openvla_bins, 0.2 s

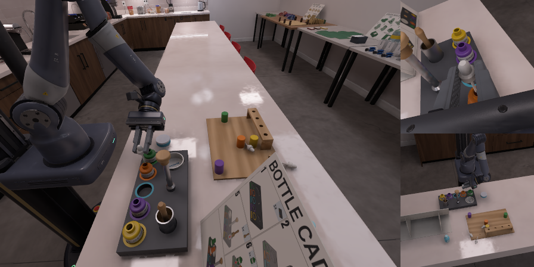R -178 47 535, -5 90 -43, -100 -2 8, 21. Base. Camera 508, -4 -77 -63

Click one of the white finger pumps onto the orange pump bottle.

128 133 131 128 128 128 2 128 128 128
